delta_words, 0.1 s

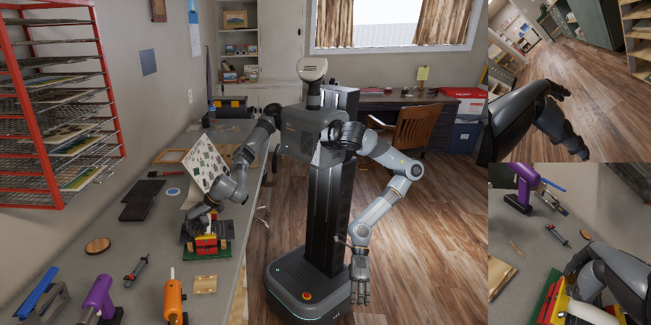R -201 705 937, -2 100 -2, -100 -2 3, 14, tips 7 30 122, 24 55 123, 6 66 126, -13 42 57. L 387 935 868, 0 100 1, 18 -1 98, 96, tips 17 13 122, 29 -106 123, 6 -107 125, -18 -107 121. Base. Camera 1568, -2 41 91, 100 4 0

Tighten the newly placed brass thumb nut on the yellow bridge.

R up 1 away 4 cw 5 close 14t515530488i499491495m500480492r500501499 L left 1 up 1 away 1 tipaway 0 B500500500
